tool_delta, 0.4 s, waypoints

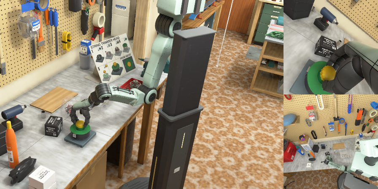R -229 1022 1404, -1 100 -1, -87 0 49, 40, tips 19 26 148, 31 85 150, 8 85 149, -14 52 67. Base. Camera 1128, 5 50 86, 100 -10 0

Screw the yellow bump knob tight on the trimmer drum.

R500501499500499530485t502513498i499494499m500496499r500500500 B500500500
